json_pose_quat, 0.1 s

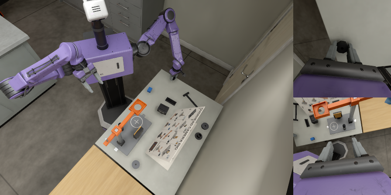R 309 -97 445, 39 25 -89, 53 -85 0, 60. L 135 529 20, 0 0 -100, 21 -98 0, 34. Base. Camera 812 -30 1166, -43 20 -88, 34 94 5
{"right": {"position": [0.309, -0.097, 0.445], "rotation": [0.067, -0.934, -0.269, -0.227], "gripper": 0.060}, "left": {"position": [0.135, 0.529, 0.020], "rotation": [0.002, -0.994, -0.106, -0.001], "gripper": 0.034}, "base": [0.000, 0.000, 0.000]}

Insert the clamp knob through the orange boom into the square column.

{"left": {"position": [0.137, 0.528, 0.039], "rotation": [0.001, -0.994, -0.108, 0.002], "gripper": 0.024}}
